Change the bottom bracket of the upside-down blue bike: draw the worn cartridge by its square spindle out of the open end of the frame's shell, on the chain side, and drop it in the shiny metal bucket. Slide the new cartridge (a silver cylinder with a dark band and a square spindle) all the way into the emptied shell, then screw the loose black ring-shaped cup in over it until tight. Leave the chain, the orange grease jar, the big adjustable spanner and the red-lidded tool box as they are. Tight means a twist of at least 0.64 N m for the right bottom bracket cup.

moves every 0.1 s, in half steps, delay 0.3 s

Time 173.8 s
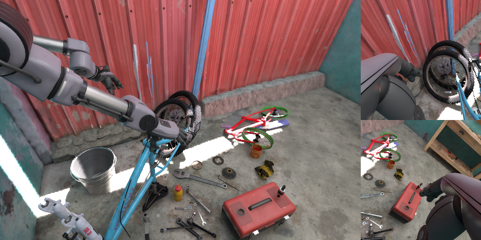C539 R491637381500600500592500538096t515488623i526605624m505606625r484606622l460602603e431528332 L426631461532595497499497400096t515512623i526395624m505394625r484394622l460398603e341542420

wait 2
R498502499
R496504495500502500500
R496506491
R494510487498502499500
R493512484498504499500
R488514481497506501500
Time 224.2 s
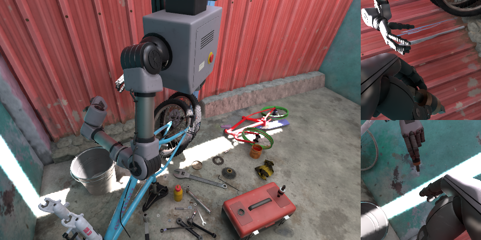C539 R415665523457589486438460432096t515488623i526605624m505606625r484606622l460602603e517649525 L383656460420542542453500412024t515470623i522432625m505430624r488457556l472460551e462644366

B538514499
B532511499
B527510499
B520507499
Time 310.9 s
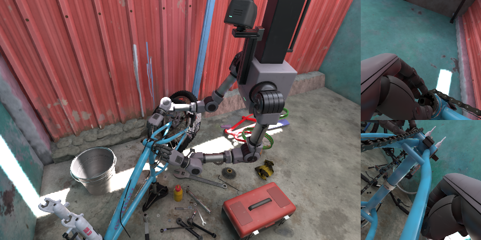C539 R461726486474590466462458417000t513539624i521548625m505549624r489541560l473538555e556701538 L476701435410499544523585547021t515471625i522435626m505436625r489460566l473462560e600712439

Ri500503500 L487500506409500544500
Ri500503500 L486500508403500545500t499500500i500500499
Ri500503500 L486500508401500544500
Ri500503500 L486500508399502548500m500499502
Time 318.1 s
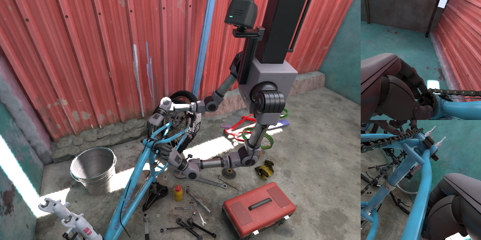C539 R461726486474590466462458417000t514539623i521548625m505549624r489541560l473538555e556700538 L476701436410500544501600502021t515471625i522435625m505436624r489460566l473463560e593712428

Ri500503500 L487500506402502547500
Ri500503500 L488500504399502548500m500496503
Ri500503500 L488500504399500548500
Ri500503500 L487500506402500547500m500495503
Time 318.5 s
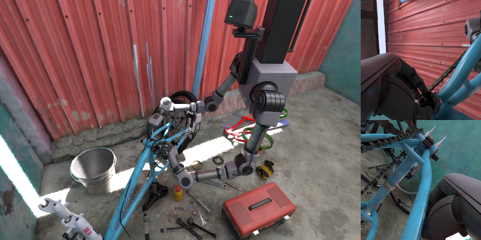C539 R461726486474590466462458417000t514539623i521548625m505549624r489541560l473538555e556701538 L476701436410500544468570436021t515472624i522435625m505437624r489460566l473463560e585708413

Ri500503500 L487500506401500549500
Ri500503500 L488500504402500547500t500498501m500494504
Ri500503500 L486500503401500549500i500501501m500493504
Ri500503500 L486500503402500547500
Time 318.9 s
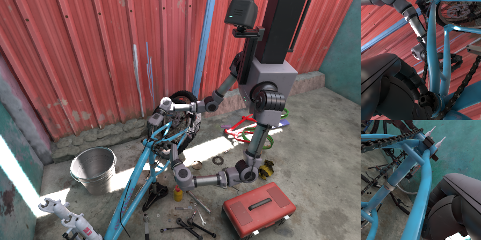C539 R461726486474590466462458418000t514539623i521548625m505549624r489541560l473538555e556700538 L476701436410500545456494411020t514472624i522435625m505438624r489460566l473463560e584703400

Ri500503500 L487498506401498549500t501499500m500492504
Ri500503500 L485498505403500550500
Ri500503500 L485498505403500550500m500491504
Ri500503500 L485498505404500548500i500500499
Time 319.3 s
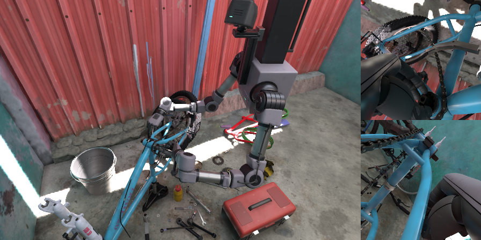C539 R461726485474590466462458418000t514539623i521548625m505549624r489541560l473538555e556700538 L476702436410501544471423443019t514471625i522436626m505438624r489460566l473463560e587700392

Ri500503500 L485496505404500548500m500490504
Ri500503500 L487496506406500547500t501498499m500489504
Ri500503500 L487496506441498529500
Ri500503500 L487496506478498512500t501499499m500489504
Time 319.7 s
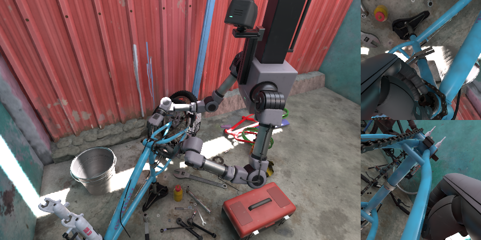C539 R461726486474590466462458418000t514539623i521548625m505549624r489541560l473538555e556700538 L476702436411501545501400503020t514471625i522436625m505438624r489460566l473463560e589701393

Ri500503500 Lm500488505
R498500499i500503500 Li500501500
Ri500503500 L489496503m500488505
Ri500503500 L498496499t500499500
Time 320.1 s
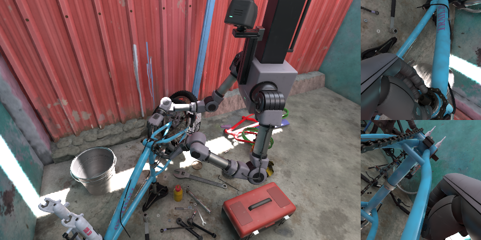C539 R461726486474590466462458417000t514539623i521549625m505549624r489541560l473538555e556700538 L476702436410501544518409538020t515471624i522435625m505437624r489460566l473463560e594705401

Ri500503500 L506498494504500500500t500500501m500488505
Ri500503500 L506500494519500493500
Ri500502500 L504500498537500483500t499501500m500500499
L503500499561500470500m500508497
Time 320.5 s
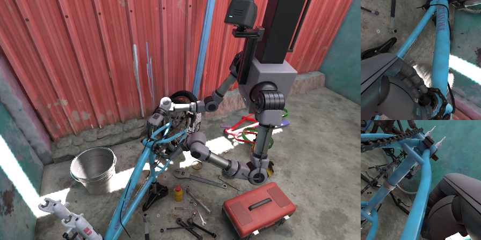C539 R461726486474590466462458417000t514539623i521549625m505549624r489541560l473538555e556701538 L476701435410500544518409536023t516470624i522435625m505429628r489460566l473463560e595704399

L501502498582500459500m500509496
Ri500503500 L499500497591500453500
Ri500503500 L501498498590502455500
Ri500503500 L502500501594500455500
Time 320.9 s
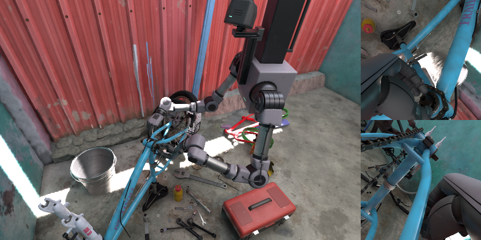C539 R461726486474590466462458417000t514539623i521549625m505549624r489541560l473538555e556701538 L477702435410500544496400493022t515471624i522435625m505432627r489460566l473463560e591700391

Ri500503500 L500500500593500457500m500501500
Ri500503500 L500502500595500454500
Ri500503500 L500502500593500454500
Ri500503500 L502502501594500455500
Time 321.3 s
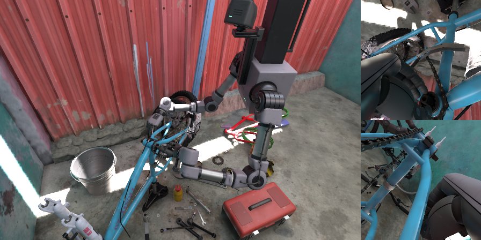C539 R461726486474590466462458417000t514539623i521549625m505549624r489541560l473538555e556701538 L477701435410501544466435432021t515471624i522435625m505435625r489460566l473463560e588699391

Ri500503500 L502502501594498455500
Ri500503500 L502502501591498456500
Ri500503500 L502502501591500456500
Ri500502500 L502502501594500455500
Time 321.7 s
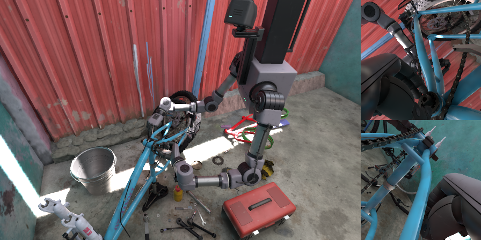C539 R461726486474590466462458417000t514539623i521549625m505549624r489541560l473538555e556701538 L477701435411501545455499411021t515471624i522435625m505435625r489460566l473463560e586702397

L501500503591498456500
L502502501593498454500
Ri500503500 L502502501593498454500
Ri500503500 L502500501593498454500
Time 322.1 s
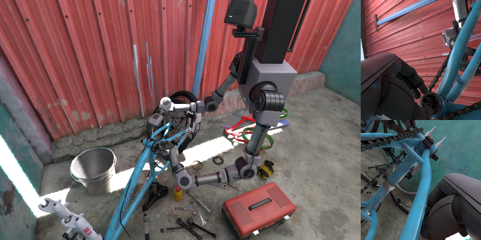C539 R460726486474590466462458417000t514539623i521549625m505549624r489541560l473538555e556701538 L477701435411500545471576442021t515471624i522435625m505435625r489460566l473463560e587709413

Ri500503500 L502502501593498454500
Ri500503500 L502502501593498454500
Ri500503500 L503500502586498457500
Ri500503500 L503500502554498475500
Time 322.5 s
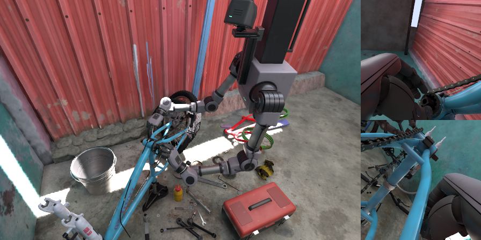C539 R461726486474590466462458417000t514539623i521549625m505549624r489541560l473538555e556701538 L477701435411500545504600507021t515471624i522435625m505435625r489460566l473463560e595712428

Ri500502500 L502500501518498490500
Ri500502500 L494498501
Ri500502500 L488498504500500500500
Ri500503500 L486500508
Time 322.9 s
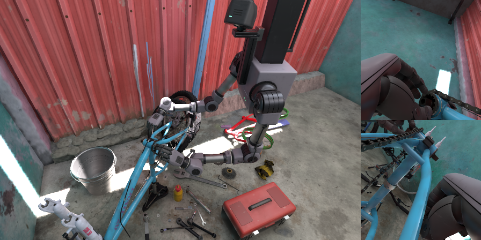C539 R461726486474590466462458417000t514539623i521549625m505549624r489541560l473538555e556701538 L477702435410500544523585547021t515471624i522435625m505435625r489460566l473463560e601712439

Ri500503500 L485500509493500503500
Ri500503500 L485500509457500520500
Ri500503500 L486500508420500537500
Ri500503500 L486500508405500546500m500499502
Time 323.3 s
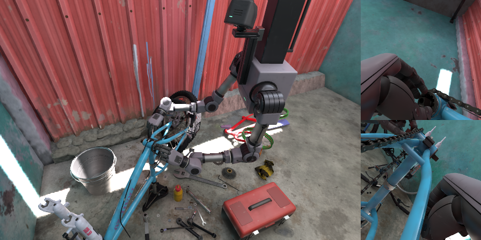C539 R461726486474590466462458417000t514539623i521548625m505549624r489541560l473538555e556701538 L475701436410500544523585547021t515472624i522435625m505436624r489460566l473463560e600712439

Ri500503500 L486500508402502547500m500498502
Ri500503500 L486500508400502546500m500497502
Ri500503500 L486500508400500546500t500499501
Ri500503500 L486500508401500549500m500496503
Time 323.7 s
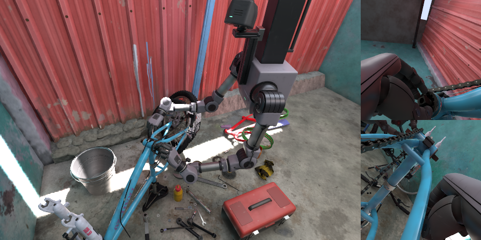C539 R461726485474590466462458418000t514539623i521548625m505549624r489541560l473538555e556700538 L475701436410499544491598483020t515472624i522435625m505437624r489460566l473463560e590711424

Ri500503500 L484502507402502547500
Ri500503500 L484500507399500548500m500495503
Ri500503500 L484500507402500547500m500495503
Ri500503500 L484500507401500549500
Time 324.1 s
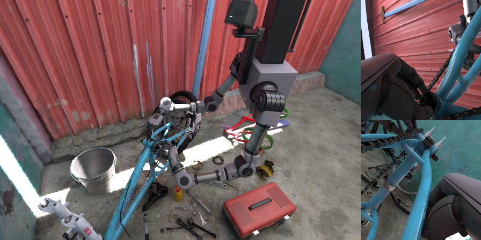C539 R461726486474590466462458418000t514539623i521549625m505549624r489541560l473538555e556700538 L476701436410499544465561429020t515471625i522435625m505437624r489460566l473463560e585708413

Ri500503500 L484500507399500548500m500494504
Ri500503500 L484500507402500547500
Ri500503500 L482498505401500549500
Ri500503500 L482498505401500549500t501500499m500493504
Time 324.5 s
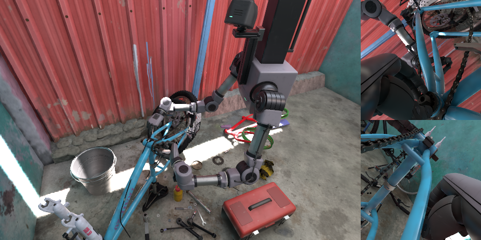C539 R461726485474590466462458418000t514539623i521549625m505549624r489541560l473538555e556700538 L476702436410500544457473414020t515471625i522435625m505437624r489460566l473463560e585702397

Ri500503500 L482498505401500549500m500492504
Ri500503500 L482498505403500550500
Ri500503500 L482496505402500552500i500499501m500491505
Ri500503500 L484496507403500550500t500498500m500490505
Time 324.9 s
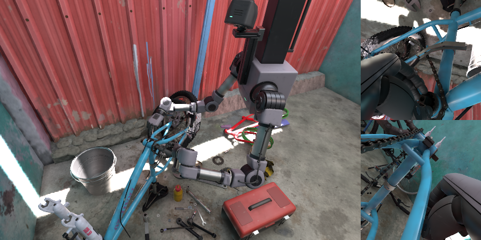C539 R461726485474590466462458418000t514539623i521549625m505549624r489541560l473538555e556700538 L476702436411501545479411459020t515472624i522436625m505438624r489460566l473463560e587700392

Ri500503500 L484494507407498546500i500498501m500489505
Ri500503500 L484494507444498529500
Ri500503500 L484494507478498512500m500488505
Ri500502500 Li500499500
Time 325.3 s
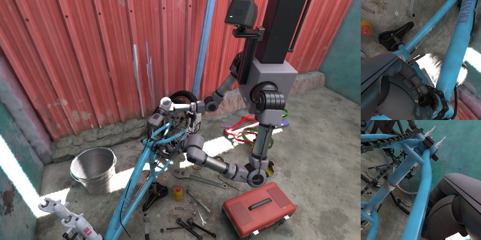C539 R461726486474590466462458418000t514539623i521549625m505549624r489541560l473538555e556700538 L475702436411501545513405528020t515471624i522436626m505438625r489460566l473463560e592704399

Ri500502500 L484496507501500503500m500488505
Lm500487505
hold
Ri500503500 L485496505
Ri500503500 L494496501m500486505
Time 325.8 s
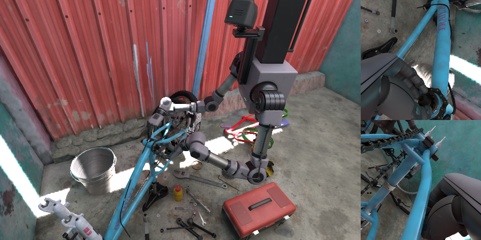C539 R461726486474590466462458418000t514539623i521549625m505549624r489541560l473538555e556700538 L475702436410502544517409537020t515471624i522435626m505437625r489460566l473463560e594705401

Ri500503500 L505496496503500502500
Ri500502500 L503500495518500495500t500501500i500501500
Ri500502500 L501502498537500483500m500496500
Ri500502500 L500500500561500470500m500508496
Ri500502500 L501500498579500460500m500511496
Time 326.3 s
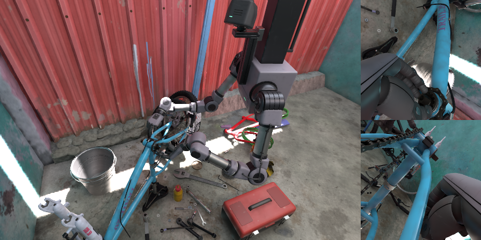C539 R461726486474590466462458417000t514539623i521549625m505549624r489541560l473538555e556701538 L476701435410500545517408535025t515470624i522434626m505426629r489460566l473463560e594704398

Ri500502500 L502500497590500455500
L501500498593500454500
Ri500503500 L500500500594500455500
Ri500503500 L500500500593500457500
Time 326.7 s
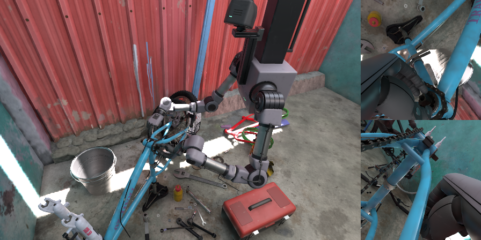C539 R460726486474590466462458417000t514539623i521549625m505549624r489541560l473538555e556701538 L476701435410500544493401486022t515471624i522435626m505433626r489460566l473463560e590699390

Ri500503500 L503502499594500455500
Ri500503500 L503502499594500455500
Ri500503500 L500500500591500456500
Ri500503500 L499500502593500454500
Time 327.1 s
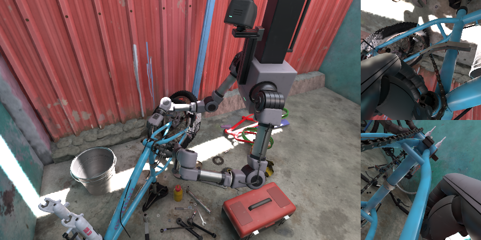C539 R461726486474590466462458417000t514539623i521549625m505549624r489541560l473538555e556701538 L476701435410500544467434432021t515471624i522435626m505435625r489460566l473463560e587700391

Ri500503500 L501502503594500455500
Ri500503500 L502502501591498456500
Ri500503500 L502502501591498456500
Ri500502500 L502502501593498454500
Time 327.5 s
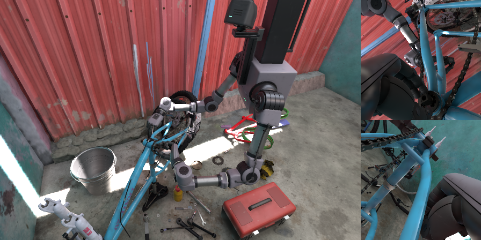C539 R460726486474590466462458417000t514539623i521549625m505549624r489541560l473538555e556701538 L476701435410501544456509411021t515471624i522435626m505435625r489460566l473463560e585704400

L503502502591500456500
L503502502593498454500
Ri500503500 L502502501593498454500
Ri500503500 L502502501593498454500
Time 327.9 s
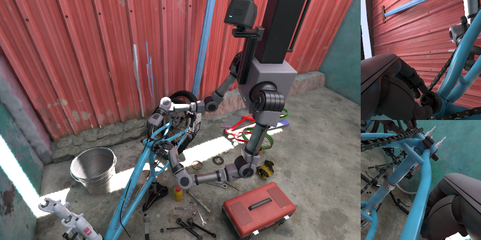C539 R461726486474590466462458417000t514539623i521549625m505549624r489541560l473538555e556701538 L476701435410501545475582449021t515471624i522435626m505435625r489460566l473463560e588710417

Ri500503500 L502500501593498454500
Ri500503500 L503500502586498457500
Ri500502500 L503500502554498475500
Ri500502500 L502500501520498491500
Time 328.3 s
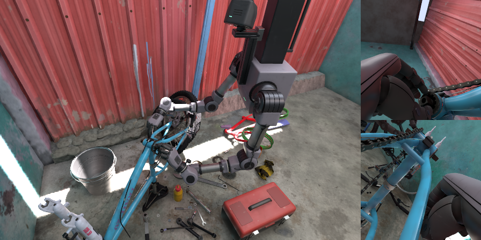C539 R461726486474590466462458417000t514539623i521549625m505549624r489541560l473538555e556701538 L476701435411500545509598516021t515471624i522435626m505435625r489460566l473463560e597712433

Ri500502500 L494498501
Ri500502500 L489498503
Ri500503500 L487500506
Ri500503500 L485500509492500502500
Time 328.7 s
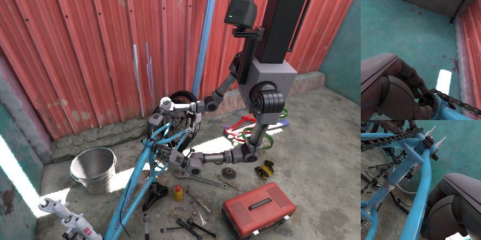C539 R461726486474590466462458417000t514539623i521549625m505549624r489541560l473538555e556701538 L476702435410500544523585547021t515471624i522435626m505435625r489460566l473463560e600712439

Ri500503500 L485500509458500518500i500500499
Ri500503500 L485500509420500537500
Ri500503500 L483500508403502545500t500499500
Ri500503500 L484500507399502548500m500500502
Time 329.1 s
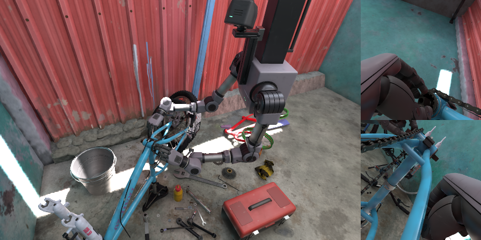C539 R461726485474590466462458417000t514539623i521549625m505549624r489541560l473538555e556700538 L475701436410500544520588542021t515472624i522435626m505435624r489460566l473463560e597712437

Ri500503500 L483500508399502548500
Ri500503500 L483500508399502548500t499499500
Ri500503500 L483500508401500549500m500499503
Ri500503500 L484500507401500549500i500501501m500498503
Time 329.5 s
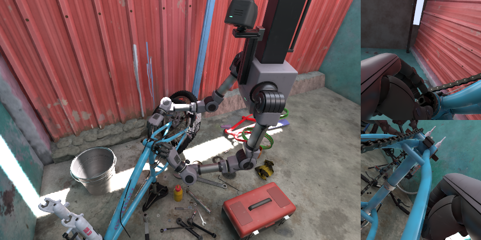C539 R461726486474590466462458418000t514539623i521549625m505549624r489541560l473538555e556700538 L475701436410500544487596474021t516472624i522435625m505436624r489460566l473463560e588710420

Ri500503500 L482500505402502547500t498498500
Ri500503500 L482500505399500548500m500496503
Ri500503500 L482498505398500549500m500496503
Ri500503500 L481498507399500548500
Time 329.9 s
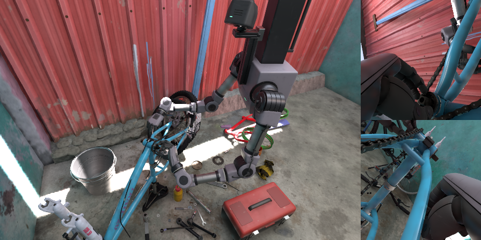C539 R461726486474590466462458418000t514539623i521549625m505549624r489541560l473538555e556700538 L475701436410499544460545420021t516472624i522435625m505437624r489460566l473463560e583706406

Ri500503500 L481498507401500549500m500495504
Ri500503500 L482498505400500550500i500499500
Ri500503500 L482496505403500550500m500494504
Ri500503500 L481496507404498548500t500497499m500493504
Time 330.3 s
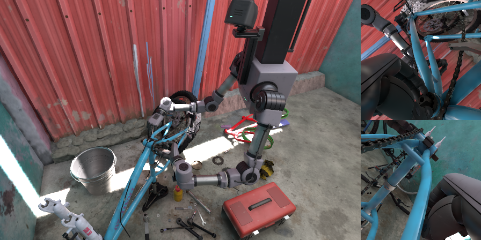C539 R461726485474590466462458418000t514539623i521549625m505549624r489541560l473538555e556700538 L475702436411501545458464417020t514472625i522436626m505438624r489460566l473463560e585701395

Ri500503500 L481496507403498550500m500492504
Ri500503500 L481494507403500550500t500496499i500499500m500491504
Ri500503500 L481494507403500550500
Ri500503500 L483494508409500547500m500490505
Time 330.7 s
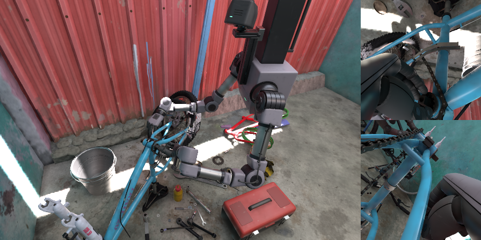C539 R461726485474590466462458418000t514539623i521549625m505549624r489541560l473538555e556700538 L475702436410501544483407468021t514472625i522435625m505438624r489460566l473463560e588700393

Ri500503500 L483494508444498529500
Ri500503500 Lm500490505
Ri500502500 Lt500496500i500501500m500489505
hold
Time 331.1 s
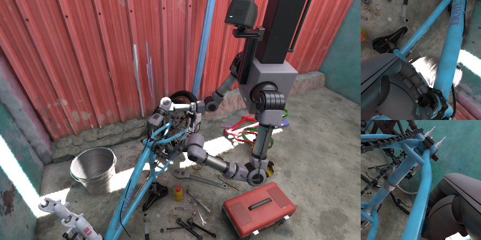C539 R461726486474590466462458418000t514539623i521549625m505549624r489541560l473538555e556700538 L475702436411501545516407533021t515471624i522434625m505437624r489460566l473463560e593705401

Ri500503500 L484496507
Ri500503500 L493496503t501497499m500489505
Ri500503500 L504498498502500501500m500488505
Ri500503500 L504500498516500493500m500489504
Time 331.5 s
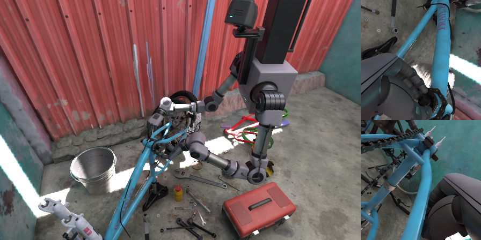C539 R461726486474590466462458418000t514539623i521549625m505549624r489541560l473538555e556700538 L475702436410501544517409537020t514470625i522435626m505437625r489460566l473463560e593705401

Ri500503500 L499500497536500485500t500502500m500492502
Ri500502500 L498500499561500470500t500503501m500505498
Ri500502500 L501500498582500459500m500509496
Ri500502500 L501500498591500456500
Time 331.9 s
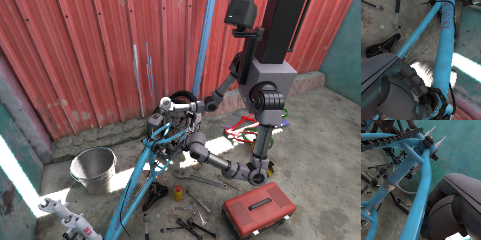C539 R461726486474590466462458417000t514539623i521549625m505549624r489541560l473538555e556701538 L476701436410500544512404524023t515468624i522435626m505425629r489460566l473463560e593703397

L501500498593500454500m500505498
Ri500503500 L501500498595500454500
Ri500503500 L500500500591500456500
Ri500503500 L502500501594500455500
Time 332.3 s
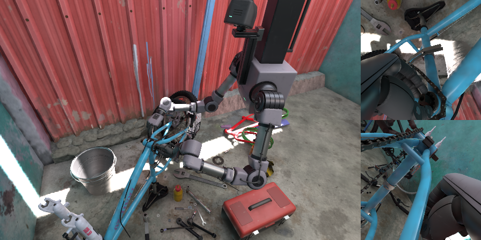C539 R461726486474590466462458417000t514539623i521549625m505549624r489541560l473538555e556701538 L476702436410500544484407467021t515471625i522435626m505434626r489460566l473463560e589700391

Ri500503500 L502500501591500456500
Ri500503500 L502502501591500456500
Ri500503500 L500502500591500456500
Ri500503500 L502502501594498455500
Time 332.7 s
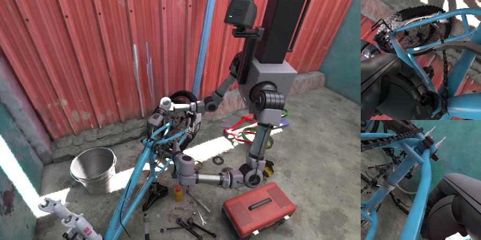C539 R461726486474590466462458417000t514539623i521549625m505549624r489541560l473538555e556701538 L476701435410501544458469415020t515471625i522435626m505436625r489460566l473463560e586701395

Ri500503500 L502502501594498455500
Ri500503500 L502504501591500456500
Ri500502500 L502504501593500454500
Ri500502500 L501502503593498454500
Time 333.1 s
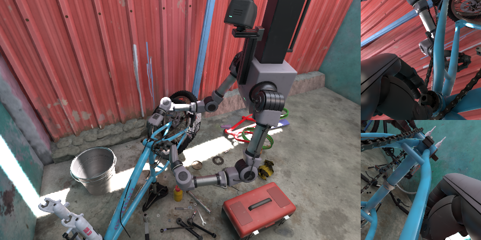C539 R461726486474590466462458417000t514539623i521549625m505549624r489541560l473538555e556701538 L476701435410500544461546420020t515471625i522435626m505436625r489460566l473463560e585706407

L502502504593498454500
Ri500503500 L503502502593498454500
Ri500503500 L503500502593498454500
Ri500503500 L502500501593498454500
